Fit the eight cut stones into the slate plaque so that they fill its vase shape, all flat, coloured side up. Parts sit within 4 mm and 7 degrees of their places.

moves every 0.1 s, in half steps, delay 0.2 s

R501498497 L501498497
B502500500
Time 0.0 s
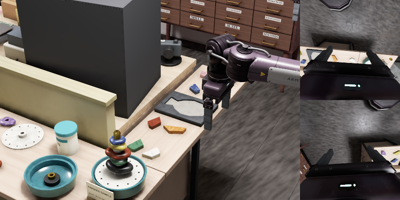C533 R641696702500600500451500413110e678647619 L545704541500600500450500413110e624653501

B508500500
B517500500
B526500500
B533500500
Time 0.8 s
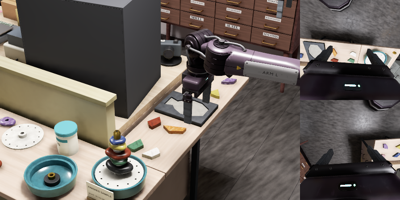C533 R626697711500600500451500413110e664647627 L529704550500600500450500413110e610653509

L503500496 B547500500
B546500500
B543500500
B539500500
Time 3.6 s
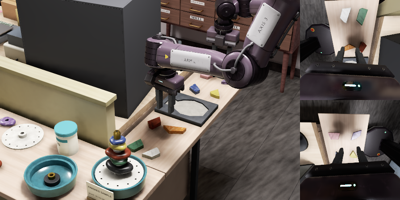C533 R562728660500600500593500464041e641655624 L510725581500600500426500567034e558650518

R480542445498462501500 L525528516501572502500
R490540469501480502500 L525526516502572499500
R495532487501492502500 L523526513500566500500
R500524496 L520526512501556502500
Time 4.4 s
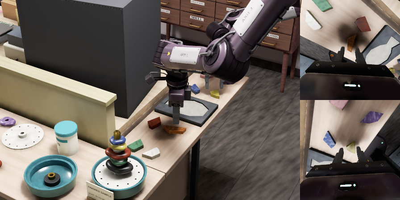C533 R556742644500600500600500500041e637654633 L519738587500600499510501599034e546645517

L502512499
L502506499
hold
hold
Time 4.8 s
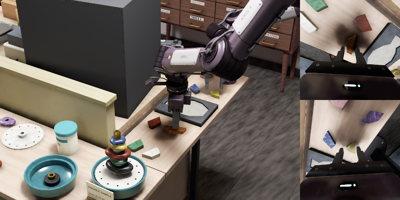C533 R556743644500600500600500500041e637654633 L519743587500600500513500599034e545644519

hold
hold
R502498499
R504498498 L504496498
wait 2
R502498499
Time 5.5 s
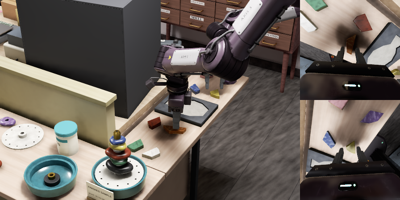C533 R556742644500600500600500500041e637654633 L519743587500600500513500599034e546644519

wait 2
Le488492507
L503498501e471480509
Le461474512
Le462472514
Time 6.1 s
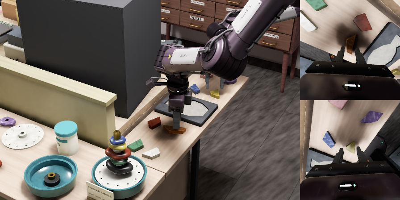C533 R556742644500600500600500500041e637654633 L519742587500600500513500599034e545644519

Le463472515
Le466470516
Le467470518
Le468470522
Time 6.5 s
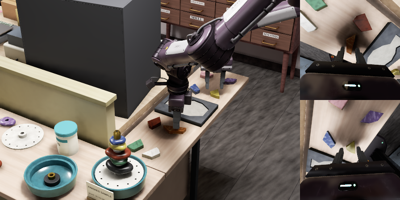C533 R556742644500600500600500500041e637653633 L519743587500600500513500599034e536638521

Le471470522
Le475468525
L503498501e476468527
Le477468528
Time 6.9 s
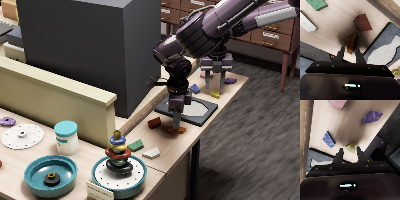C533 R556742644500600500600500500041e637654633 L519743587500600500513500599034e530631525

Le479470529
Le482468530
R502498499 Le484468534
hold
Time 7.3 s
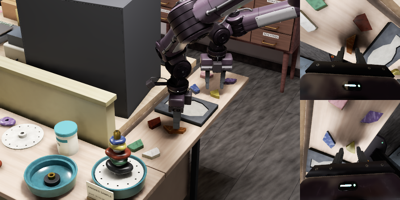C533 R556742644500600500600500500041e637654633 L519743587500600500513500599034e524624530

Le498492513
L504500498
hold
hold
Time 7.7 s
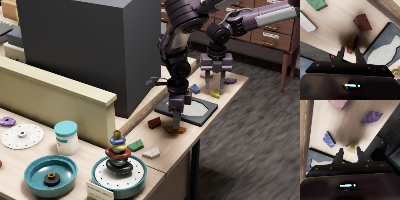C533 R556742644500600500600500500041e637653633 L519742587500600500513500599034e522620534

hold
Re492498511
Re487492530
R500498500e482488542
Re478486548
